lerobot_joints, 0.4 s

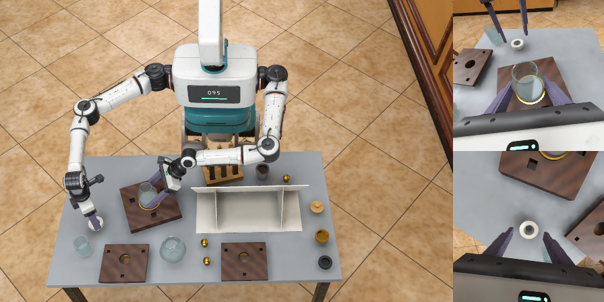R joints 88 55 -94 62 -88 85 -116, 543 -462 63, -1 0 -100, 83 55 0, 82. L joints 77 -2 -94 85 -120 43 25, 440 -258 68, 23 -67 -71, -95 -32 0, 79. Torso joints 249. Base. Camera 1439 137 1655, -62 -5 -79, -5 100 -2
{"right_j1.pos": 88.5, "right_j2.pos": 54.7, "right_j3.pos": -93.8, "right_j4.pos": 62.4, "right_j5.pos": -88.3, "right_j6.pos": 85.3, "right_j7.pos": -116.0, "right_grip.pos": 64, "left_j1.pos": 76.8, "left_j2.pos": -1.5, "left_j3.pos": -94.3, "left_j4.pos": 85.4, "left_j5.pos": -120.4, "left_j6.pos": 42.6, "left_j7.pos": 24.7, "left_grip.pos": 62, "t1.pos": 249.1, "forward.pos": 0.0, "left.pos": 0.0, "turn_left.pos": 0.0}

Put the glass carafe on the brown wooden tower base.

{"right_j1.pos": 88.5, "right_j2.pos": 54.7, "right_j3.pos": -93.8, "right_j4.pos": 62.4, "right_j5.pos": -88.3, "right_j6.pos": 85.3, "right_j7.pos": -116.0, "right_grip.pos": 64, "left_j1.pos": 75.9, "left_j2.pos": -1.6, "left_j3.pos": -94.8, "left_j4.pos": 84.9, "left_j5.pos": -121.3, "left_j6.pos": 41.9, "left_j7.pos": 24.7, "left_grip.pos": 54, "t1.pos": 249.1, "forward.pos": 0.0, "left.pos": 0.0, "turn_left.pos": 0.0}
